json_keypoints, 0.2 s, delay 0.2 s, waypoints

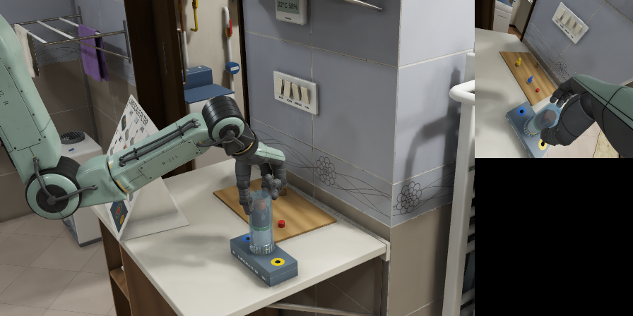R 564 -89 174, 1 -1 -100, 91 40 0, 62, tips 19 15 149, 31 96 150, 8 97 150, -13 49 80. Base. Camera 6 -1056 753, 43 81 -39, 87 -49 -7
{"arm": {"points": [563.2, -88.8, 294.2, 526.4, -106.1, 174.1, 601.5, -72.8, 174.4], "thumb": [19.3, 15.4, 148.8], "index": [31.0, 96.5, 149.8], "middle": [8.2, 96.9, 149.6], "ring": [-13.3, 48.7, 79.6]}, "base": [0.0, 0.0, 0.000]}

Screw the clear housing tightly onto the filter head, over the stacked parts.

{"arm": {"points": [563.9, -90.2, 294.6, 545.4, -127.5, 174.7, 582.5, -53.4, 174.5], "index": [30.9, 96.1, 149.8], "middle": [7.9, 98.5, 149.9], "ring": [-13.3, 48.7, 79.7]}, "base": [0.8, 0.0, 0.000]}
